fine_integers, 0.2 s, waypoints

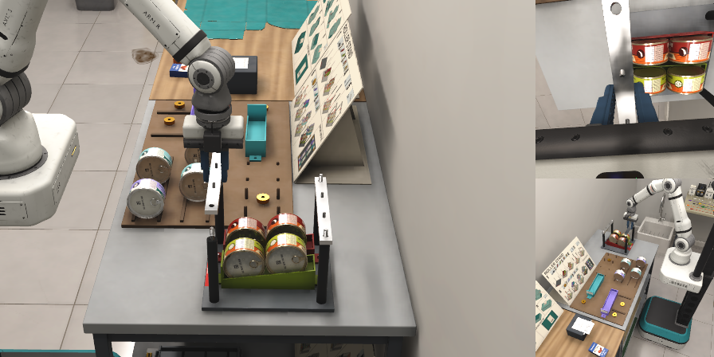R 518 -155 232, 0 1 -100, 100 -1 0, 23. Base. Camera 616 -1439 1044, 0 84 -54, 100 0 1
51790,-15536,23226,-22297,-22041,-135,2334,0,0,0

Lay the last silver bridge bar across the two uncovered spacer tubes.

51728,-16728,21807,-22322,-22068,-68,1536,1,0,-1
